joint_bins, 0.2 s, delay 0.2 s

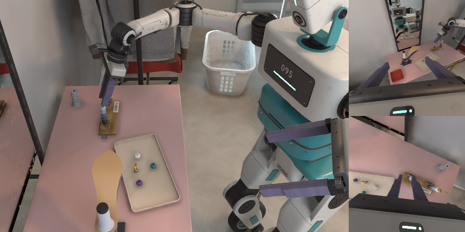R joints 81 59 -75 87 -106 81 34, 587 -387 944, 34 -4 -94, -11 -99 0, 33. L joints 32 70 23 122 -74 86 5, 416 288 1227, 66 -57 -48, -63 -77 5, 128. Torso joints 347. Base. Camera 793 652 1774, -32 -68 -66, -91 41 1

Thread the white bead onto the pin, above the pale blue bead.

121 119 124 145 119 126 147 67 128 128 128 128 128 128 128 255 128 128 128 128
